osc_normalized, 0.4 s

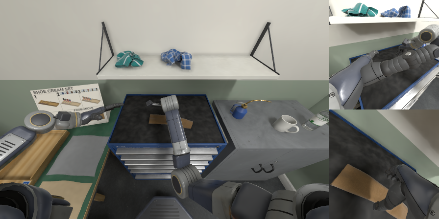R 578 -22 1024, 2 0 -100, 99 -15 2, 84, tips 15 -3 124, 21 96 126, 4 96 125, -13 97 122, -27 96 107. L 430 234 1132, -4 -66 -75, -95 25 -17, 96, tips 122 -2 33, 26 -141 99, 4 -153 102, -17 -143 99, -40 -123 85. Base. Head 0 46. Camera 114 3 1549, 70 0 -72, 0 -100 0

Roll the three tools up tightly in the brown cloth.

[0.000, 0.007, -0.032, 0.000, 0.000, 0.000, -0.76, 0.000, 0.000, 0.000, 0.000, 0.000, 0.000, 0.000, 0.000, 0.000, 0.000, 0.000, 0.000, 0.000, 0.000, 0.000, 0.000, -0.001, -0.005, 0.000, 0.000, 0.000, -1.00, 0.000, 0.000, 0.000, 0.000, 0.000, 0.000, 0.000, 0.000, 0.000, 0.000, 0.000, 0.000, 0.000, 0.000, 0.000, 0.000, 0.000, 0.000, 0.000, 0.000]
